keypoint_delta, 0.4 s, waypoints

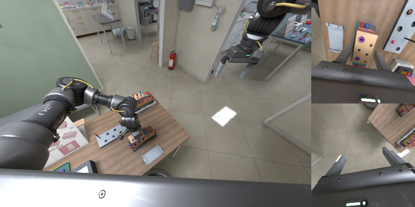R 358 305 420, 0 100 0, -100 0 4, 110. L -131 676 265, 0 100 0, -57 0 82, 68. Base. Camera 1620, 0 78 62, 100 0 0

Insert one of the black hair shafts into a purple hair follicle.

R500500500 L447478505515501478485501521 B500500500
